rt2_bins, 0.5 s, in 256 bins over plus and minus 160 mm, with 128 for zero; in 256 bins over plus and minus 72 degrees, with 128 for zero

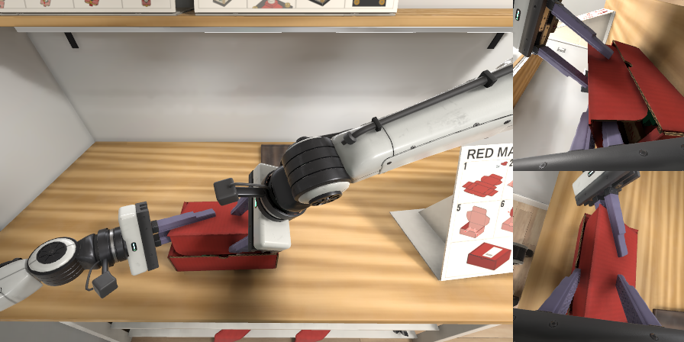R 390 41 115, 26 41 -87, 96 1 29, 67. L 429 108 99, 48 -85 -21, -41 -1 -91, 10. Base. Head 0 42. Camera 154 0 493, 74 0 -67, 0 -100 0

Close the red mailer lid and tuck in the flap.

0 115 128 119 128 128 128 71 127 128 127 128 125 128 213 128 128 128 128 128
